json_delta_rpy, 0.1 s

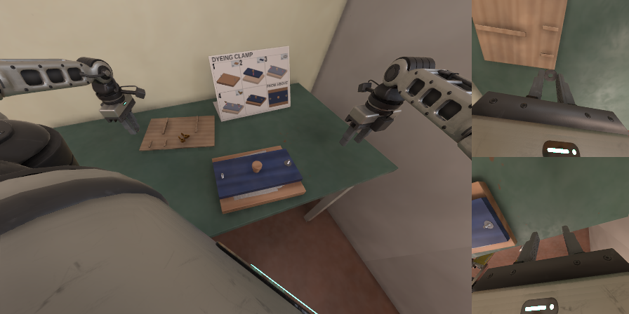R 604 -79 151, -1 0 -100, 73 -68 -1, 46. L 273 613 114, 0 0 -100, -84 -54 0, 24. Base. Head 33 52. Camera 103 41 518, 52 33 -79, 54 -84 0

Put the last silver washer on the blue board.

{"left": {"position": {"x": 2.1, "y": -22.2, "z": 2.4}, "grip": 0.19}}
